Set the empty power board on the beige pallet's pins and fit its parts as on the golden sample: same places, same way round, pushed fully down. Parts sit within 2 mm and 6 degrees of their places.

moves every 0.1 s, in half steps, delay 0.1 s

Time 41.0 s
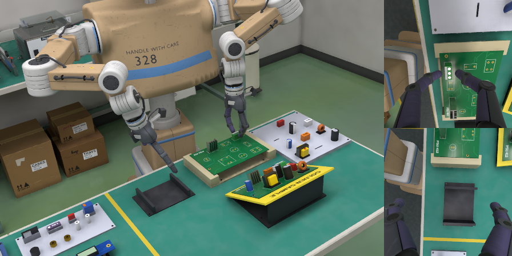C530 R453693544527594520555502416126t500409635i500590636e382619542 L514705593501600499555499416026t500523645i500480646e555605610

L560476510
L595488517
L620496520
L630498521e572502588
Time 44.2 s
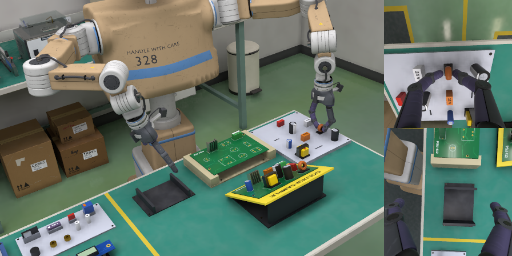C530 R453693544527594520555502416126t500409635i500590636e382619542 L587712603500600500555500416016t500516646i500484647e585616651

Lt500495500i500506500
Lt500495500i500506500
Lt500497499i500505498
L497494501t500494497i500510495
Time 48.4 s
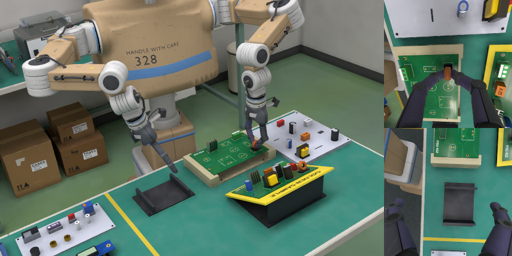C530 R453693544527594520555502416126t500409635i500590636e382619542 L528705573499600505555505417002t500510646i500491647e556612610

L499508502
L499506502
L499498502t500490496i500513495
Li500514494
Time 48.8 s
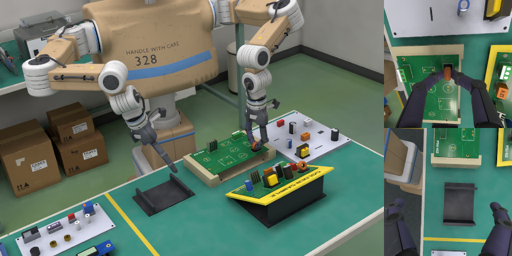C530 R453693544527594520555502416126t500409635i500590636e382619542 L528706573498600506555506417002t500509646i500491646e556613610

hold
Lt500490495
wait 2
L498496504t500493497i500511496
Lt500497499i500504499
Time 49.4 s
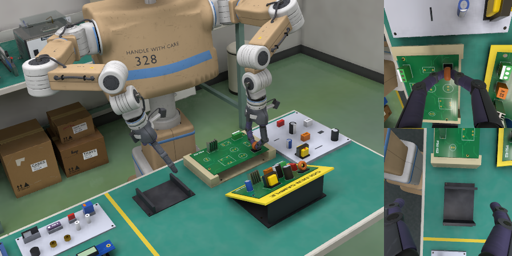C530 R453693544527594520555502416126t500409635i500590636e382619542 L528706573498600506555506417002t500509646i500491647e556613610

L499494502t500501500i500499500
L499492502t500503500i500497500
L499484502t500505500i500495500
L500474504t500516499i500484499
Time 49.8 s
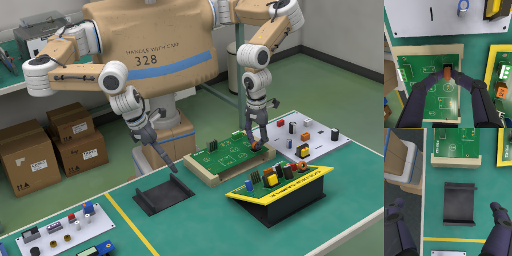C530 R453693544527594520555502416126t500409635i500590636e382619542 L528705573498600506555506417005t500511646i500489647e556613610

L502466505t500515500e496474503
L504462511t500510500i500490500e502462510
L517472533498500499500t500502500e520470523
L532486561
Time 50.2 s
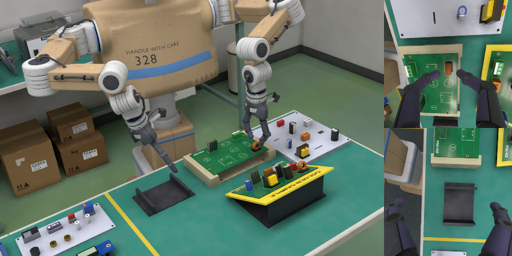C530 R453693544527594520555502416126t500409635i500590636e382619542 L528700574498600505555506417034t500526646i500475646e557607611

L552494592498500499500
L562498612496500498500
L566498621
L565500623498500499500
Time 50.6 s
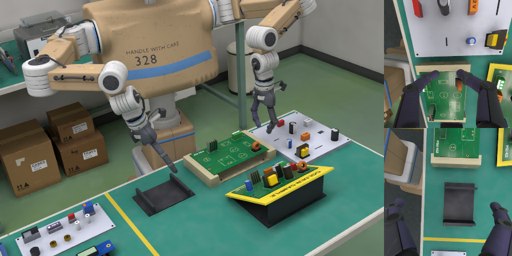C530 R453693544527594520555502416126t500409635i500590636e382619542 L538698590499600503555503416034t500525646i500475647e570605625

L564510618498500499500
L558522610498500499500e548526614
L542532582498500499500
L524538550
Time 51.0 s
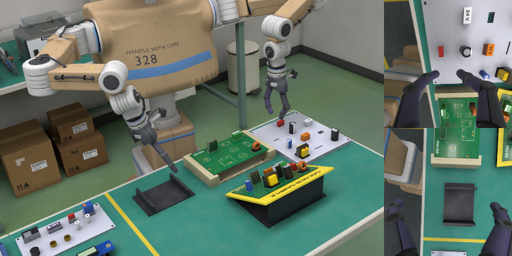C530 R453693544527594520555502416126t500409635i500590636e382619542 L551701613499600500555500416034t500525646i500475647e584609649

L510534521
L504522506
L499510502
hold
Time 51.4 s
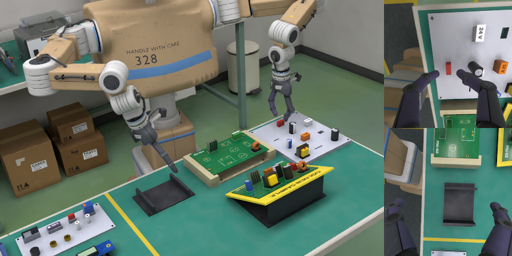C530 R453693544527594520555502416126t500409635i500590636e382619542 L555707619499600500555500416034t500525646i500475647e586614655

hold
hold
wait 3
L496496498
hold
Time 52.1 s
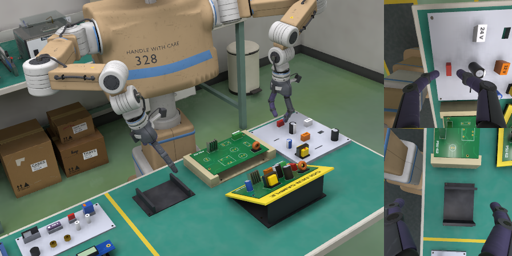C530 R453693544527594520555502416126t500409635i500590636e382619542 L555708619500600500555500416034t500525646i500475647e586614655

hold
hold
L497504501t500496500i500505500
L497512501
L497518501t500496500i500505500
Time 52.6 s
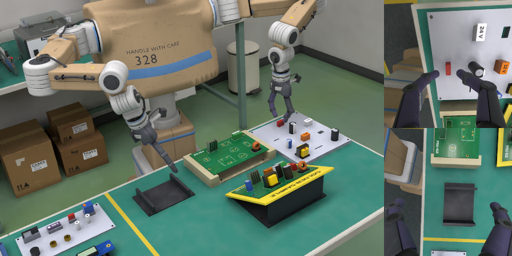C530 R453693544527594520555502416126t500409635i500590636e382619542 L555708619500600500555500416033t500525646i500475647e586614654

L497520501t500496500i500505500
L498516504t500496500i500505500
L499510502t500496500i500505500
L497502501t500496500i500505500
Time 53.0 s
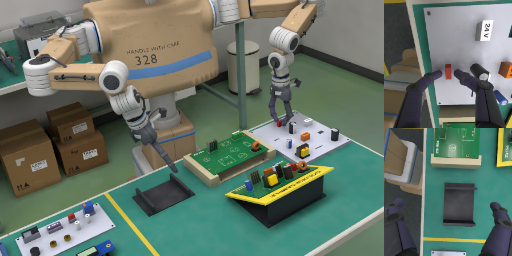C530 R453693544527594520555502416126t500409635i500590636e382619542 L555713619500600500555500416021t500519646i500482647e586617653

Lt500496500i500505500
Lt500496500i500505500
Lt500496500i500506500
L499486502t500496500i500506500
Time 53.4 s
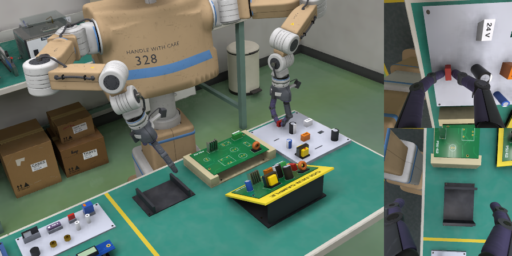C530 R453693544527594520555502416126t500409635i500590636e382619542 L554713619500600500555500416011t500514646i500487647e586617653

L499470502t500495498i500509496
L497452501t500489495i500517491
L496440500500496500500t500484492i500524486
L486440488500484500500i500522488
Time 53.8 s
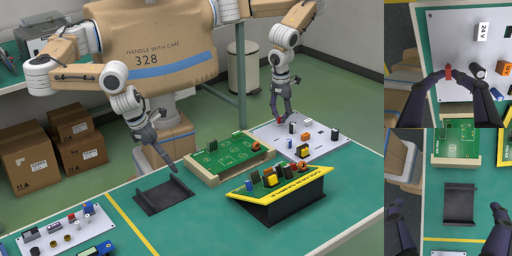C530 R453693544527594520555502416126t500409635i500590636e382619542 L555708619500600500555500416007t500513646i500489647e586615655

L474448476501468498500t500484493i500523488
L456466453503442499500
L440482433502420501500
L430494426500408500500
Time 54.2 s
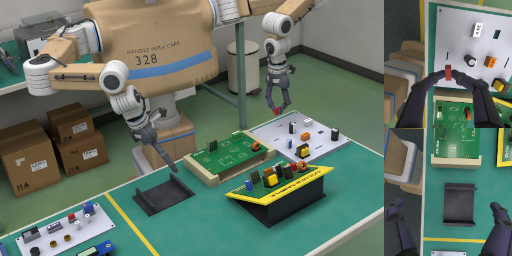C530 R453693544527594520555502416126t500409635i500590636e382619542 L550698614500600500572499431006t500512646i500490646e583608649

L426498424500404500500e447490397
L427498423500402500500e442494403
L429498424500402500500e436482414
L432502427497406501500e433490424
